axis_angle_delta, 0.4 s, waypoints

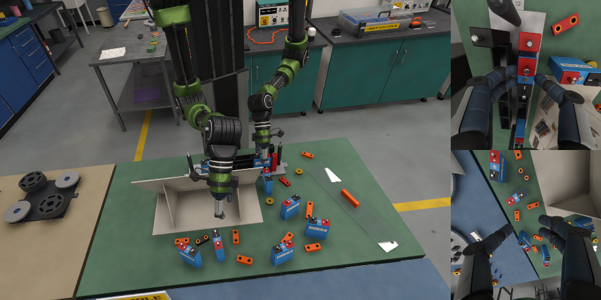R 484 -293 245, -1 -1 -100, -79 61 0, 41, tips 0 -29 145, 12 29 146, -12 29 146. L 256 -7 101, -3 1 -100, 92 -39 -3, 26, tips 0 22 145, 12 -21 147, -12 -21 147. Base. Camera 876 -440 859, -67 29 -69, 46 88 -7

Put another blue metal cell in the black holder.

right position: 9.2 9.5 -5.8; rotation: 0.02 -0.03 1.00 22.4; gripper: 4.1; thumb: 0.0 0.0 0.0; index: 0.0 0.0 0.0; middle: 0.0 0.0 0.0
left position: 0.5 2.5 5.8; rotation: 0.02 -0.05 1.00 7.6; gripper: 3.7; thumb: 0.0 0.6 0.0; index: 0.0 -0.6 0.0; middle: 0.0 -0.5 0.0
base: 0.0 0.0 0.0
